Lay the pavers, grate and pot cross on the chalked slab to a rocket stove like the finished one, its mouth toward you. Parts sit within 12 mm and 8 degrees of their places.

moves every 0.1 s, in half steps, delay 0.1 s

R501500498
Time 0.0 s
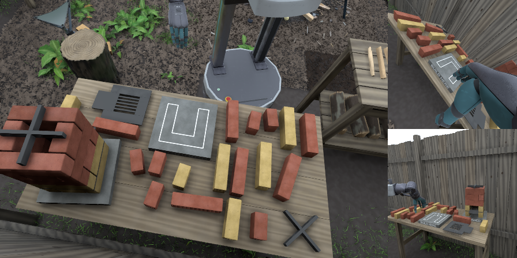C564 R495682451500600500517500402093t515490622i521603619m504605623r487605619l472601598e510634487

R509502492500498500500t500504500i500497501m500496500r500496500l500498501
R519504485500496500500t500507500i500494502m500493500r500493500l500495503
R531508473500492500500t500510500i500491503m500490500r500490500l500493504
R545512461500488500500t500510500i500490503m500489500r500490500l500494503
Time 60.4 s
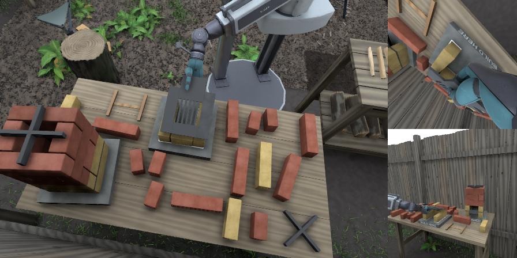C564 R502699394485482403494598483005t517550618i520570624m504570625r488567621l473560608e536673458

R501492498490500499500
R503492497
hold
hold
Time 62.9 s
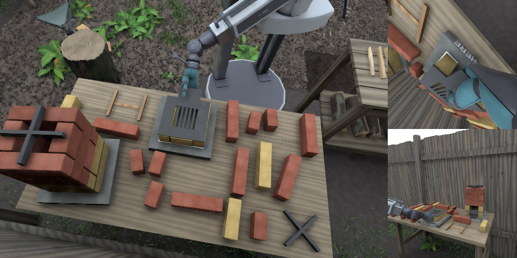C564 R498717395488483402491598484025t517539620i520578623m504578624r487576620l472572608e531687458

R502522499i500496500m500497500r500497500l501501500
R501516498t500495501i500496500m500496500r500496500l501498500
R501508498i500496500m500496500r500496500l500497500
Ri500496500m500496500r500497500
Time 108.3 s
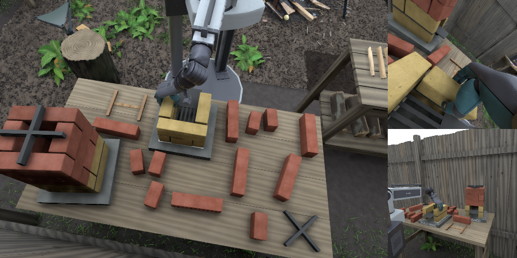C564 R481708379501600498401502515044t515516622i521575623m504575623r488575619l472575607e514655404

Ri500514499m500514501r501513500l502511498
Rt495492500i499514499m501514501r502514500l502512497
R501504498t498491499i499512499m500512500r500512499l501509497
Rt498492499i500504500m500509499r499508500l499507498
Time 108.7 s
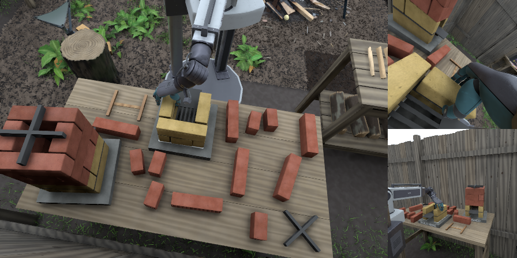C564 R481707379501600498401502515065t510509622i521588623m504589625r489589619l474587605e514654404

Rt498493499i500503499m500505498l498507498
Ri501503500
hold
hold
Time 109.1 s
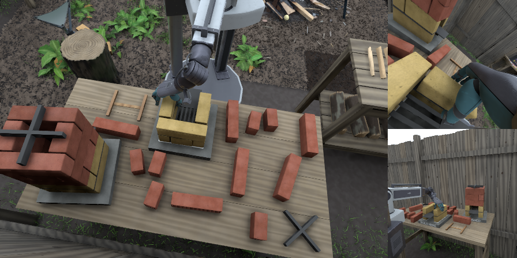C564 R481708379501600498401502515079t508501621i521593622m504596623r488596619l472595602e514655403

Ri500501500
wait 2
R498486499t508502501i500497501m500496501r500496500l500497501
R499472498t508504500i500495501m500494500r500495500l500496502
R497456495t506504500r500495500l500497501
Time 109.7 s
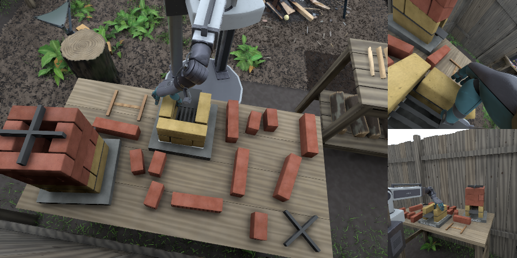C564 R481706379502600498401502515077t511501622i521593622m504594623r488594619l472593602e514654404

R494446486500498500500t502500500i500499500m500501500
R480448461500492500500t501507500i500496500m500498500l500499501
R464460431502488501500t500499500i500499500m500499500
R453482416502486501500t500502500i500498500
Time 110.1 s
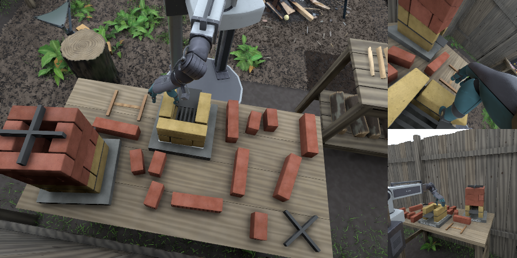C564 R478695373502600499401502511068t515507622i521588623m504590623r488590619l472591604e512645400

R452498413500484500500t500499500i500502500
R452508413499482502500
R451512411499482502500
R451514411499484502500
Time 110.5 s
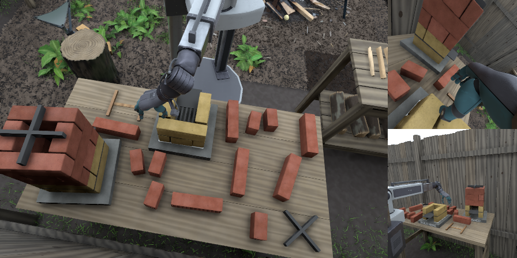C564 R467694354501600500400501499069t515506622i521590623m504590623r488590619l472591604e503643384

R450518413499484502500
R453530416499484502500
R454540420498484501500
R460556428498486501500
